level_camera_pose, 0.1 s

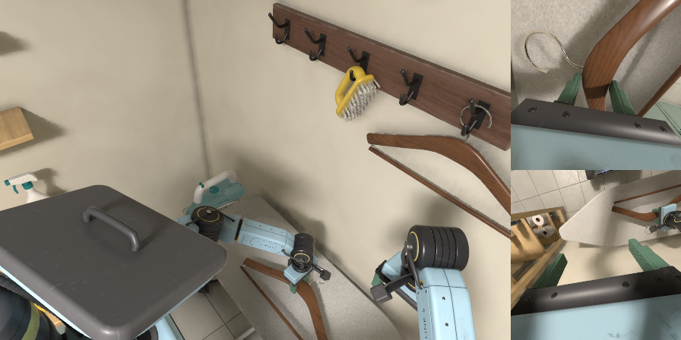R 271 668 327, 0 100 0, -60 0 80, 110. L 132 1101 641, 2 100 1, -74 2 -68, 50. Camera 2048, -1 67 74, 100 2 0
R568667332500600500440500580110 L533775410502600501426502432050

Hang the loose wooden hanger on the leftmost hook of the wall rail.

L530762413507600505427509433040
